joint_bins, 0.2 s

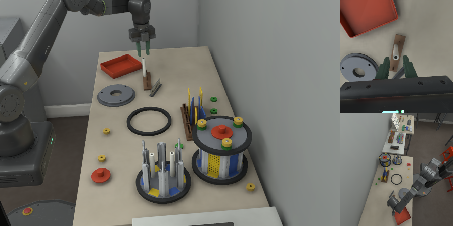R joints -55 65 39 0 76 127, 522 543 132, 0 0 -100, 95 31 0, 30. Torso joints 445. Base. Camera 545 -994 903, 5 81 -59, 100 -7 -2

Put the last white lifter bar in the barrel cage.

128 131 131 128 122 128 69 128 128 128 128
